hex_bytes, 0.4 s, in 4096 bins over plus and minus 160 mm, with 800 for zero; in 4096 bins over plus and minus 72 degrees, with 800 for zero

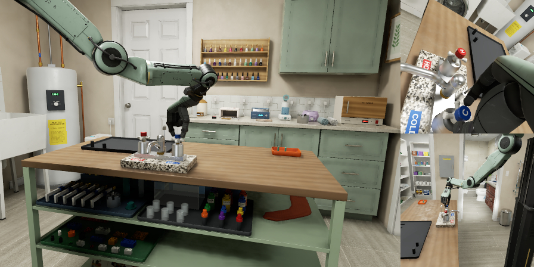R -88 180 1045, 0 100 1, -80 0 60, 17, tips 19 31 148, 20 81 150, 8 53 89, -13 49 80. Base. Camera 1143, 0 17 99, 100 -2 0

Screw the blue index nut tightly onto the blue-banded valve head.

8047FC7FB7FE8037D9DA2800800800800800800800800800800800800800800800
